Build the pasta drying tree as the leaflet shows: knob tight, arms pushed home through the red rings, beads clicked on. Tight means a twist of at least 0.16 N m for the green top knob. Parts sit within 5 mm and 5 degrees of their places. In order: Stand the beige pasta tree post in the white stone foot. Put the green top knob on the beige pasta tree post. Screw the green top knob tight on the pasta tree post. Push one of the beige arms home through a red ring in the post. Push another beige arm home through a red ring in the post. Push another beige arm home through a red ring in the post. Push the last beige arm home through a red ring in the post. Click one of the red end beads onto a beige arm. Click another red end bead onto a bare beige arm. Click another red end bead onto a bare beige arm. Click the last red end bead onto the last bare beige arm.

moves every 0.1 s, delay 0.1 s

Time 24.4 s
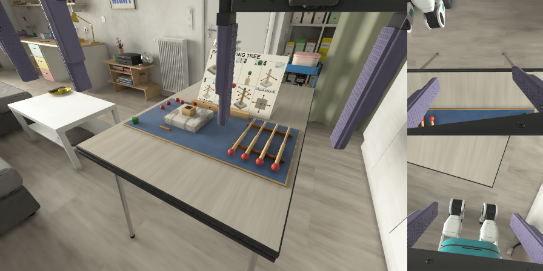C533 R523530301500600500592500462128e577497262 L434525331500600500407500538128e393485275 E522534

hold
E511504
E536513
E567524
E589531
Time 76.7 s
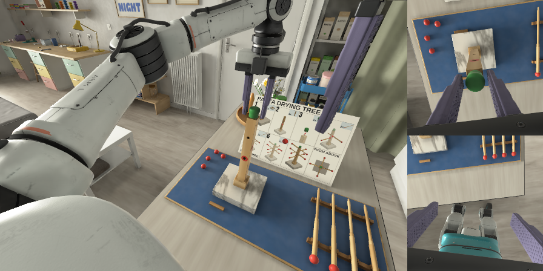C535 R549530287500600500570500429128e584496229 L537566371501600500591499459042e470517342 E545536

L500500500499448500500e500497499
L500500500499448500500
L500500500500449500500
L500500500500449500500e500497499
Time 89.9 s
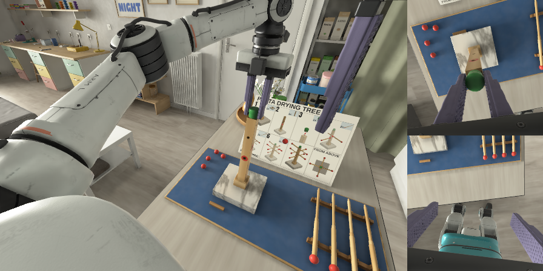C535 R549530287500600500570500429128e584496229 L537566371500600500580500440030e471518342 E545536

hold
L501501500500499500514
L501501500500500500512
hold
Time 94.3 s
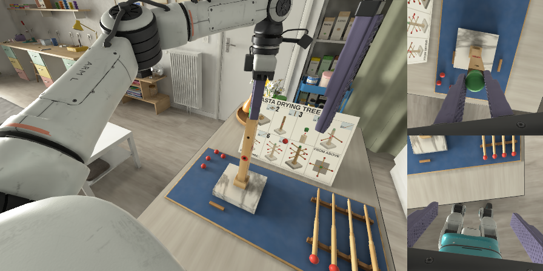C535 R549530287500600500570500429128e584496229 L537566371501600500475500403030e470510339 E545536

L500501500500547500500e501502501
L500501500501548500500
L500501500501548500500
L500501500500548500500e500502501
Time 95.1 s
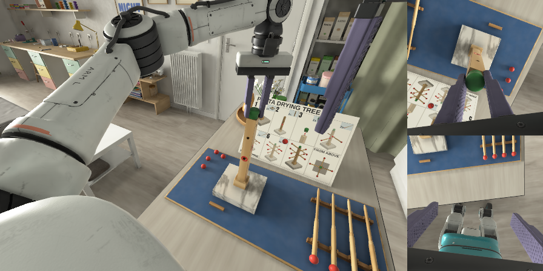C535 R549530287500600500570500429128e584496229 L537567371501600500401501513030e469513341 E545536

L500501501500549500500
L500501500500549500500
L500501500500548500500
L500501500501548500500e500501501
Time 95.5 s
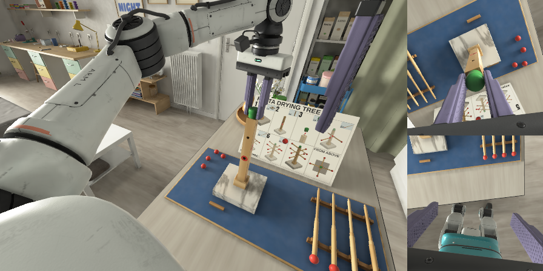C535 R549530287500600500570500429128e584496229 L537567371501600500437500577030e470514341 E545536

L500501500501548500500
L500501501500548500500
L500501501500548500500e501501500
L500501500501545500500
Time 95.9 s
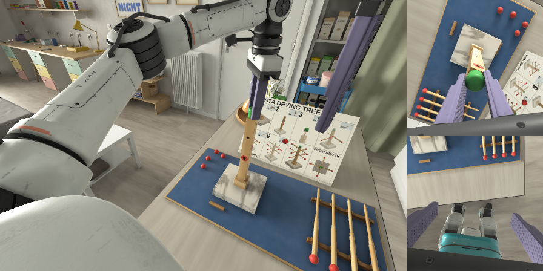C535 R549530287500600500570500429128e584496229 L537567371501600500506500600030e470516341 E545536

L500501500501528500500
hold
hold
hold
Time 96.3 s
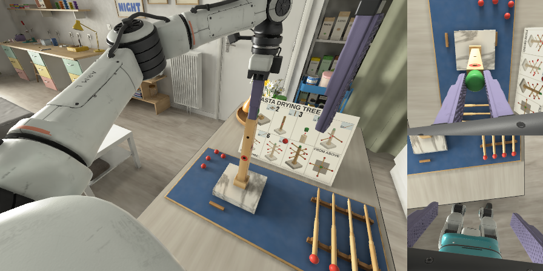C535 R549530287500600500570500429128e584496229 L537566371501600500539500592030e470516341 E545536

L501501500500506500500
L501501500500513500500
L500501500501520500500
L500501500501525500500
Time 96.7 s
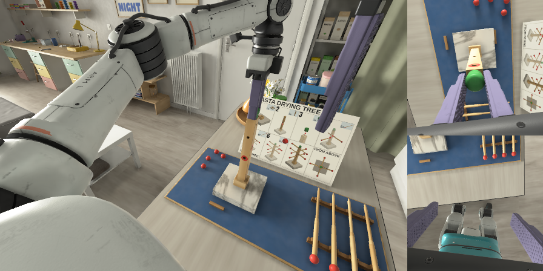C535 R549530287500600500570500429128e584496229 L537566371500600500551500586030e470516341 E545536

L500501501500527500500
L500501501500528500500e499499500
L500501501500528500500
L500501501500527499500
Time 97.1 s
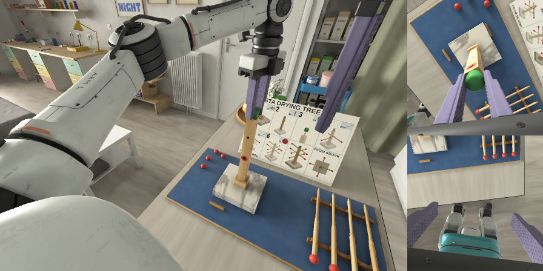C535 R549530287500600500570500429128e584496229 L537567371500600500582500557030e470517341 E545536

L500501500501527499500
L500501500501528500500
L501501501500529500500
L501501501500529500500e500499499
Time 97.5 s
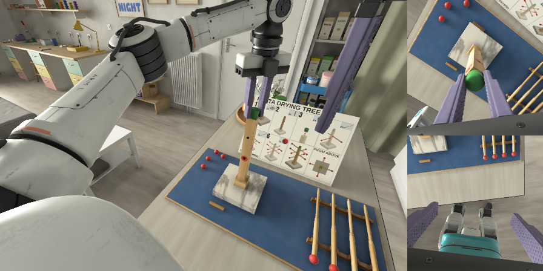C535 R549530287500600500570500429128e584496229 L537567371500600500598500519030e470517342 E545536

L500501500500528500500
L500500500500529500500
L500500500500529500500
L500500500500529500500
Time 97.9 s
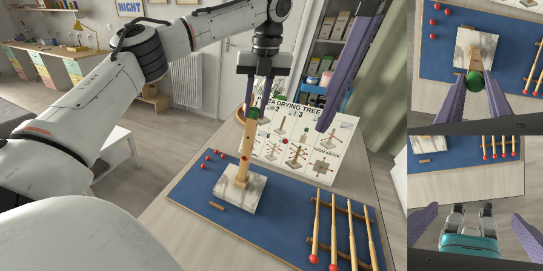C535 R549530287500600500570500429128e584496229 L537567371500600500597500476031e471517342 E545536

L499500500500529500500
L499500500500527500500
L500500500500517500500e498498499
hold
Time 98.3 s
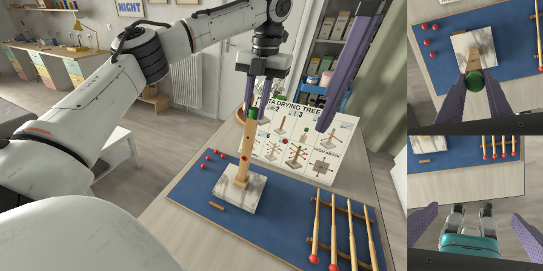C535 R549530287500600500570500429128e584496229 L537567371500600500580500440031e471518342 E545536

hold
L500500500500501500515
L500500500500501500512
hold
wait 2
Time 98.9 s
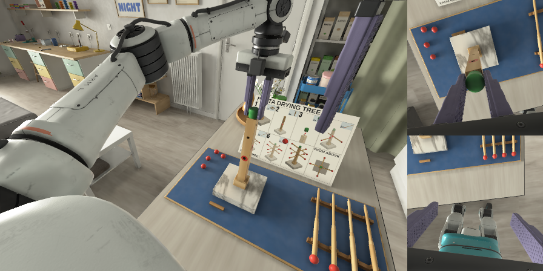C535 R549530287500600500570500429128e584496229 L537567371500600500579500439030e471518342 E545536

hold
L500500500500496500500
L500500500500478500500
L500500500500460500500
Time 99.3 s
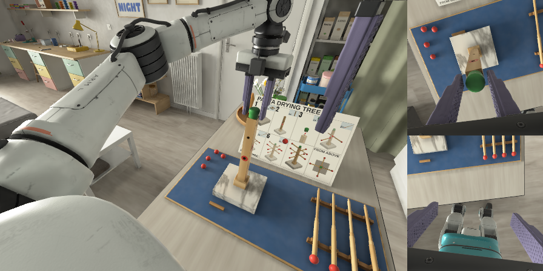C535 R549530287500600500570500429128e584496229 L537567371500600500580500440042e471518342 E545536

L500500500500452500500e498497499
L500500500500450500500
L500500500500450500500
L500500500500450500500
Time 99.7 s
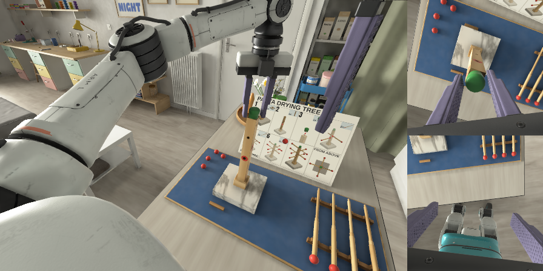C535 R549530287500600500570500429128e584496229 L537567371500600500600500505042e470517342 E545536

L500500500500450500500e499496499
L500500500500450500500
L500500500499450500500
L500500500499450500500e498497498
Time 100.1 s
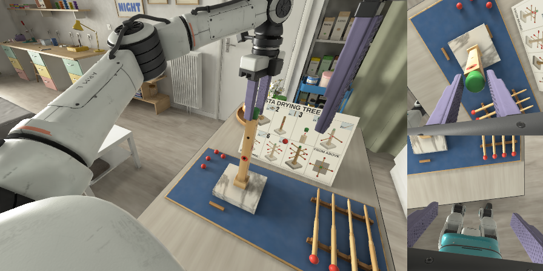C535 R549530287500600500570500429128e584496229 L537567371500600501568499573042e470516341 E545536

L500500500500450500500
L500500499500450500500
L500500500500450500500
L500500501500450500500e498496498
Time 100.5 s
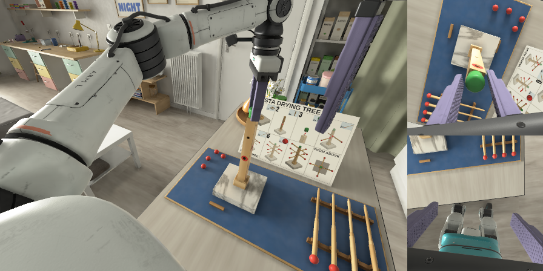C535 R549530287500600500570500429128e584496229 L537567371500600500497500600042e470515341 E545536

L500500500499450500500
L500499500499450500500
L500500500500450500500
L500501500500453500500e498497499
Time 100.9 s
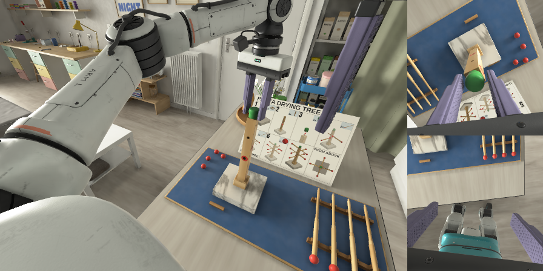C535 R549530287500600500570500429128e584496229 L537567371500600500428500569042e470514341 E545536

L500500500500471499500
hold
L500500500500499500500
L500500500500500500460
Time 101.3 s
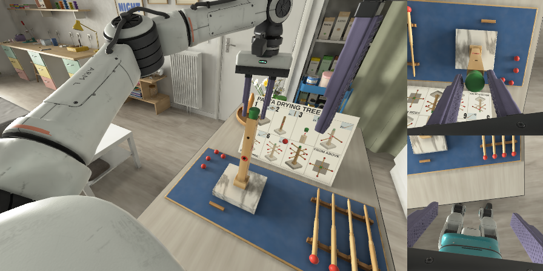C535 R549530287500600500570500429128e584496229 L537567371501600500405501531042e469514341 E545536

L500500500500500500460
L500500500500500500460
hold
hold
L500500500500500500490
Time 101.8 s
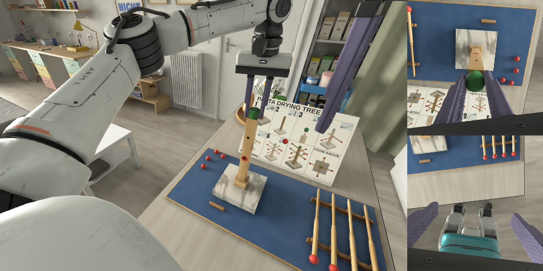C535 R549530287500600500570500429128e584496229 L537567371501600500405501531030e470514341 E545536

L500500500500501500490
L500500500500501500490
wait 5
L500500500500506500500
L500500500500513500500
L499500500500521500500
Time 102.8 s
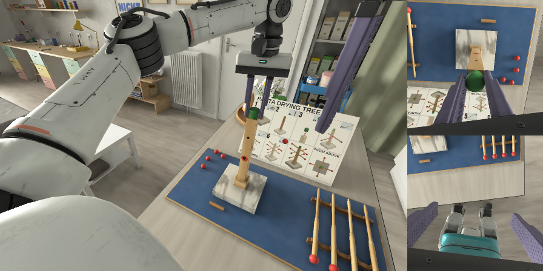C535 R549530287500600500570500429128e584496229 L537567371501600500406501534030e470514341 E545536

L499500500500527500500
L500500500500491500500
hold
hold
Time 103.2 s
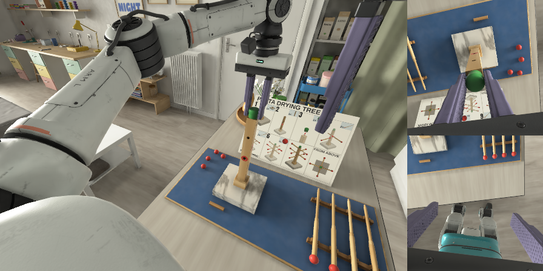C535 R549530287500600500570500429128e584496229 L537567371501600500411501546031e469515341 E545536

hold
hold
L500500500500516500500e500498499
L500500500500532500500
L500500500500538500500
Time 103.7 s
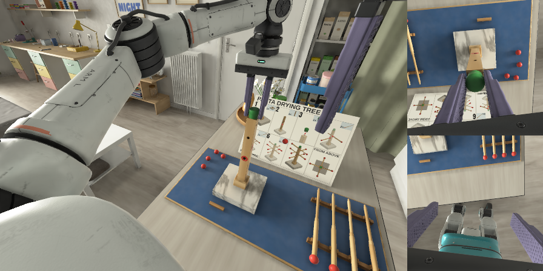C535 R549530287500600500570500429128e584496229 L537567371501600500413501550030e469514341 E545536

L500500500501536500500
L500500500501523500500
hold
hold
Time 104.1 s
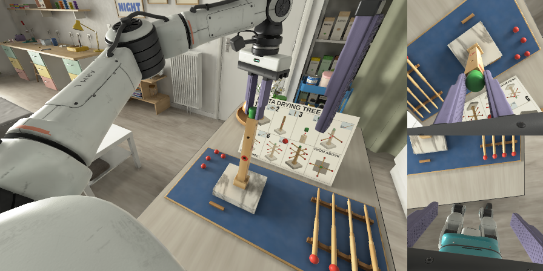C535 R549530287500600500570500429128e584496229 L537567371501600500445500584030e469515341 E545536

hold
L500500500500501500516
hold
hold
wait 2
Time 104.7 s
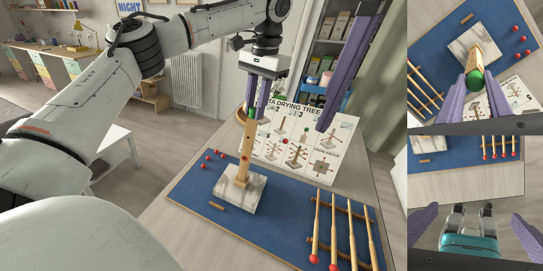C535 R549530287500600500570500429128e584496229 L537567371501600500446500584040e469515341 E545536

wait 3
L500500500500500500460
L500500500500500500460
L500500500500500500460
L500500500500500500462
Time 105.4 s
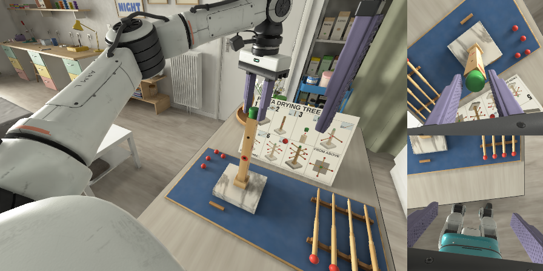C535 R549530287500600500570500429128e584496229 L537567371501600500447500585038e469515341 E545536

hold
hold
L500500500500508500500
L500500500500522500500e501498500
L500500500500532501500
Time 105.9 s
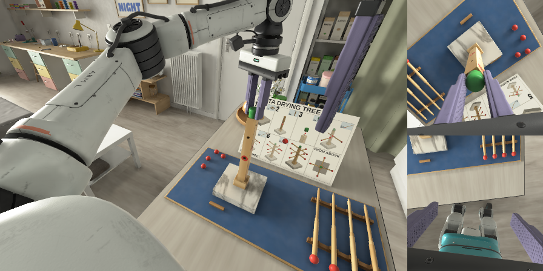C535 R549530287500600500570500429128e584496229 L537567371501600500451500587030e470515341 E545536

L500500500501535500500
L500500500501527500500
L500500500500513500500
hold
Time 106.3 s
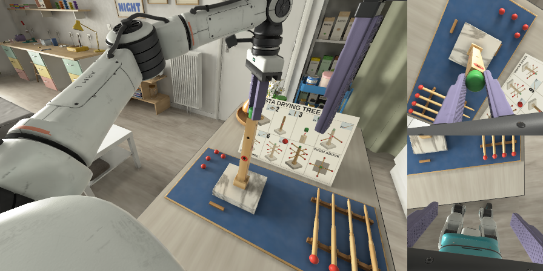C535 R549530287500600500570500429128e584496229 L537567371501600501493499600031e470516341 E545536

hold
hold
hold
L500500500500501500516
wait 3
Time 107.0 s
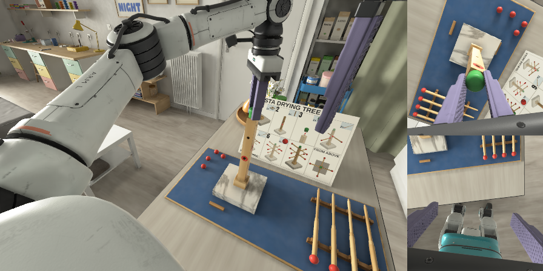C535 R549530287500600500570500429128e584496229 L537567371501600500496500600030e470516341 E545536

hold
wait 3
L500497500
L499492500500499500486
L500485499
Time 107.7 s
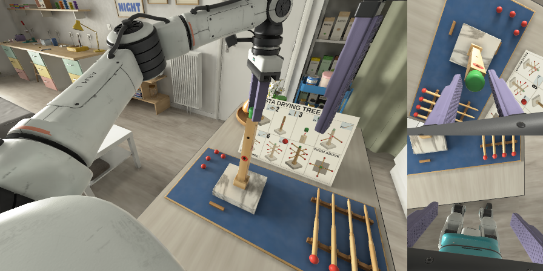C535 R549530287500600500570500429128e584496229 L537566371501600500497500600046e470516341 E545536

L501479497500499500500
L507477489498496500500
L514479479496491499500e513488492
L522489467494486499500e514492493
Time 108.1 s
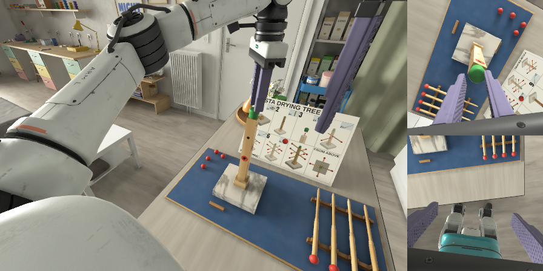C535 R549530287500600500570500429128e584496229 L539558369501600499493501600032e473512340 E545536

L528501459493481498500e511498496
L531517459493479497500
L530529463493479497500
L528539468493481497500
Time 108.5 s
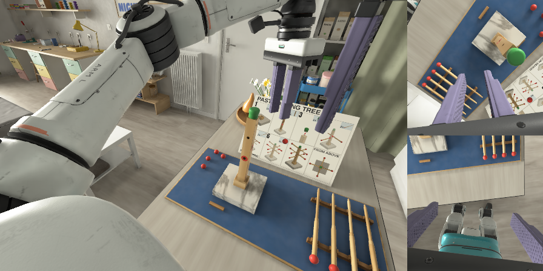C535 R549530287500600500570500429128e584496230 L550558353506599491467511594032e477511338 E545536

L526545472494482496500
L525548476495483496500e500519505
L523549480495485496500
L522551482496486496500
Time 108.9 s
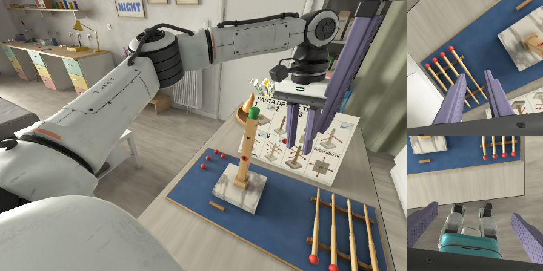C535 R549530287500600500570500429128e584496229 L562577340514598485443520580032e479520340 E545536

L521553485496487496500
L521553486497488496500
L521553487498489495500e506525500
L520553488498489495500e510523498
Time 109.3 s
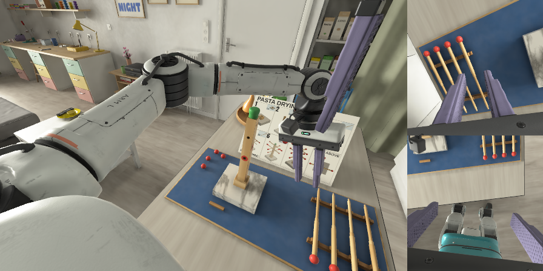C535 R549530287500600500570500429128e584496229 L572600332522596483429528565032e482531341 E545536

L519554489498489496500e511525495
L519552490498490496500e512528494
L518547492498492496500e510527493
L513535494499494496500e509520494
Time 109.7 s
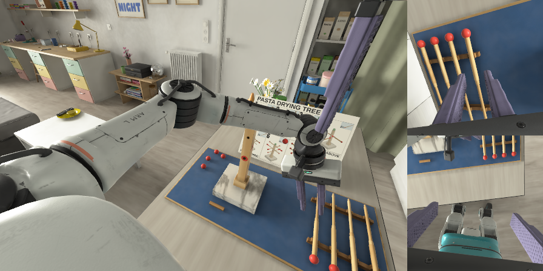C535 R549530287500600500570500429128e584496229 L580624327530594483421534551032e487543339 E545536

L508522497500496497500
L504510500
hold
hold
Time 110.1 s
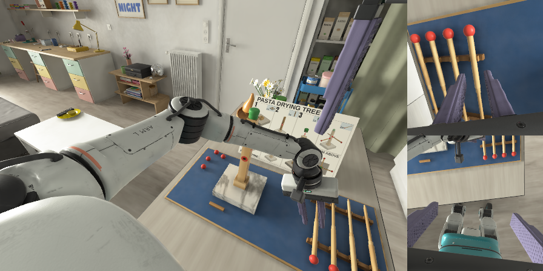C535 R549530287500600500570500429128e584497229 L584635325534593484420538546032e490549337 E545536

hold
hold
L501504500
L503508499
L505514497
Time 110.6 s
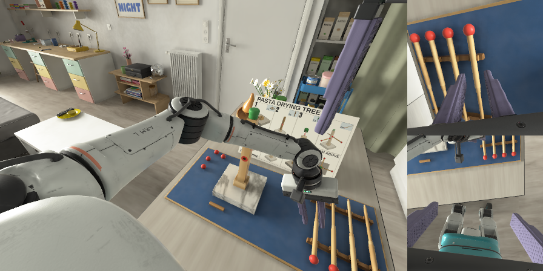C535 R549530287500600500570500429128e584497229 L585636325535593484420538546032e490550336 E545536

L507519497
L508522497
L508520497
L507517497501500500500
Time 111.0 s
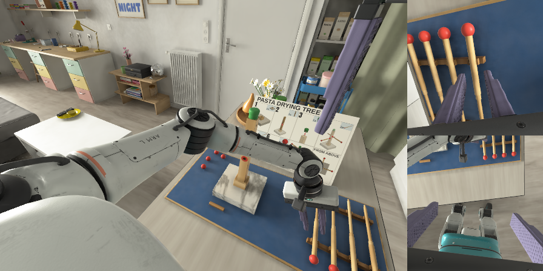C535 R549530287500600500570500429128e584497229 L587644323534593484420538546032e494555333 E545536

L505513498
L503508499
L502505500500500500500
hold
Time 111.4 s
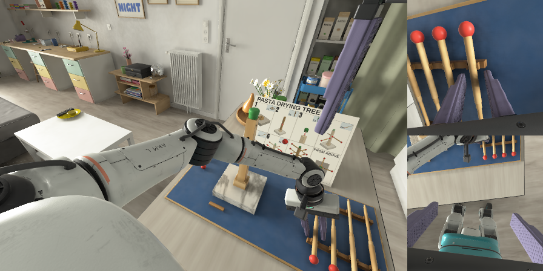C535 R549530287500600500570500429128e584497229 L590650323534593485420537546032e497559330 E545536

hold
L500500500500500500468
hold
hold
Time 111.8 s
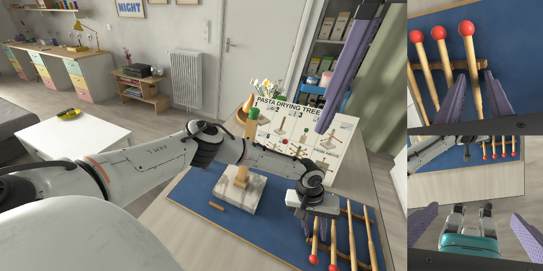C535 R549530287500600500570500429128e584497229 L590650322534593485420537547032e497560329 E545536

hold
hold
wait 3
L499497500
L499492500
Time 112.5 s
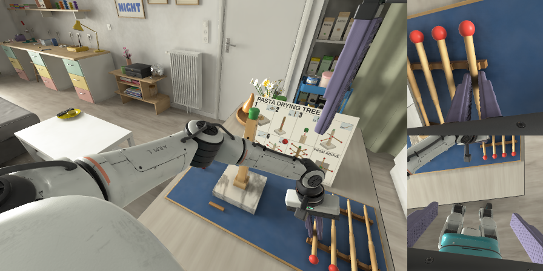C535 R549530287500600500570500429128e584497229 L590650322534593485420537547012e497560329 E545536

L499486500
L496481499e494484509
L485479498
L473479496499501500500
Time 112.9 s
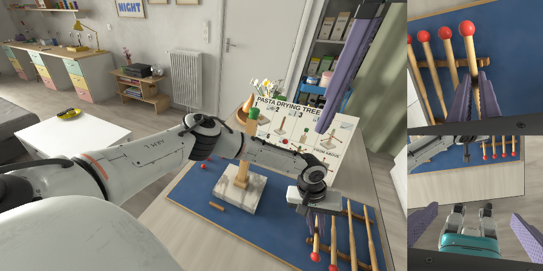C535 R549530287500600500570500429128e584496229 L589644322534593485420537547012e496555332 E545536

L460481494498502500500
L451483493
L448483492498501500500
L448482492497502501500e453485514
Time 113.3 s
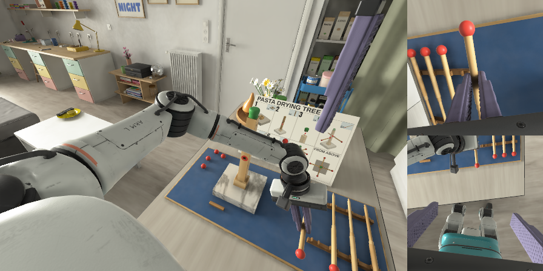C535 R549530287500600500570500429128e584496229 L573635320535592484421538547012e479547342 E545536

L448482493498502501500e452485510
L448481493498501500500e447486507
L448480493498501499500e445489502
L448479495498501499500e443492498
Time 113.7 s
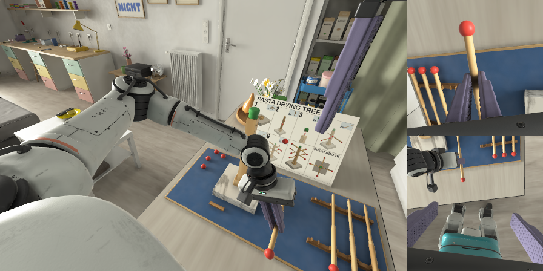C535 R549530287500600500570500429128e584496229 L550627317535592481422540547012e457540347 E545536

L448479497498500499500e440494492
Re500500500 L448480498498500498500e437496485
L449480501499500497500
L451481505499500497500
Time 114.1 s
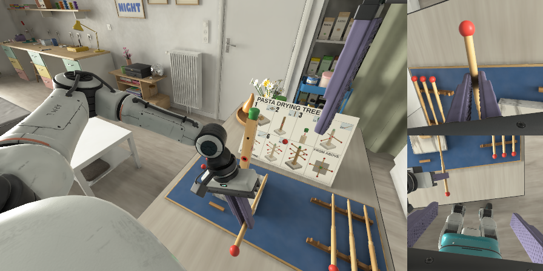C535 R549530287500600500570500429128e584497229 L527618315539590479423544546012e429538343 E545536

L461484509498500497500
L473488512498500497500
L486493512499500498500
L496498509
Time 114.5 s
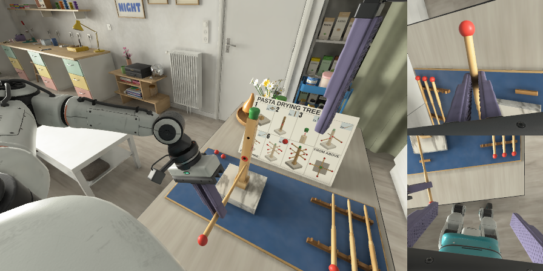C535 R549530287500600500570500429128e584496229 L509610319544587477426549545012e406539331 E545536

L500500506500500500500
hold
hold
hold
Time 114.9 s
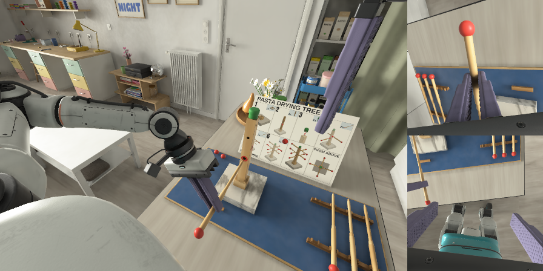C535 R549530287500600500570500429128e584496229 L508610321544587477426550545012e405539330 E545536

L501500501
L502500503
L503500504
L503500504
L503500504
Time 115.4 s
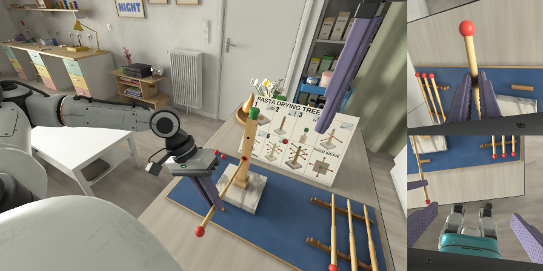C535 R549530287500600500570500429128e584496229 L509610322544587477426550545012e405539330 E545536

L503500504
L503500504
L503500505
L503500505
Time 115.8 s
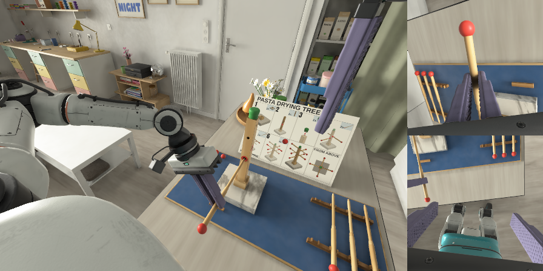C535 R549530287500600500570500429128e584496229 L510610324544587477426550545012e407539331 E545536

L502500504
L502500505
L503500505
L502500503
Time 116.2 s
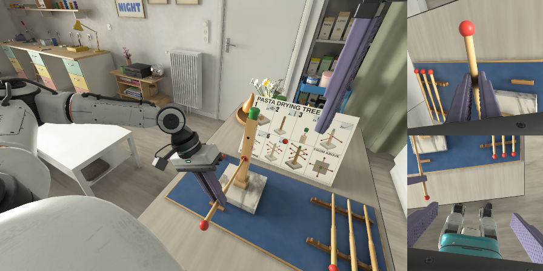C535 R549530287500600500570500429128e584496229 L512610327544587477426550545012e408539332 E545536

hold
hold
L502499504
L505500508
